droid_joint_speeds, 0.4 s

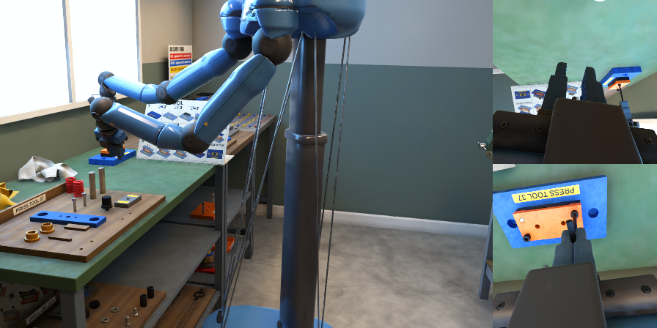R joints 40 52 51 0 -103 165, 563 -613 992, 0 1 -100, 41 91 1, 5. L joints -27 33 77 37 -99 92, 526 -164 991, -15 -59 -79, 84 -50 21, 22. Torso joints 712. Base. Camera 487 1535 1376, -24 -94 -24, -97 24 2

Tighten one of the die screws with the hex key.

[0.00, 0.01, 0.06, -0.01, -0.06, -0.99, 1.00, 0.00, 0.00, -0.01, 0.00, 0.00, 0.00, 0.77, 0.000, 0.000, 0.000, 0.000]
